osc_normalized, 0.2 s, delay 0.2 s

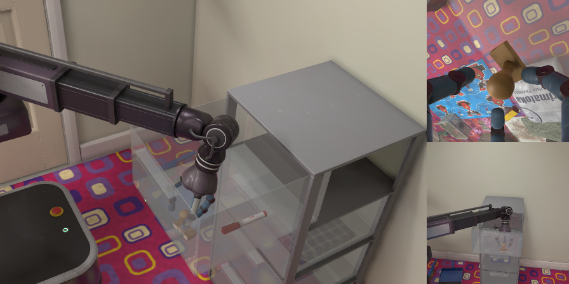R 396 -552 69, -34 0 -94, 47 -86 -17, 60, tips 0 -37 146, 33 19 146, -33 19 146. Camera -43 -1296 1031, 43 64 -64, 86 -51 7

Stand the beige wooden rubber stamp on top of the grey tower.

[0.000, 0.000, 0.000, 0.000, 0.000, 0.000, 0.42, 0.000, 0.055, 0.000, -0.048, -0.029, 0.000, 0.048, -0.029, 0.000]
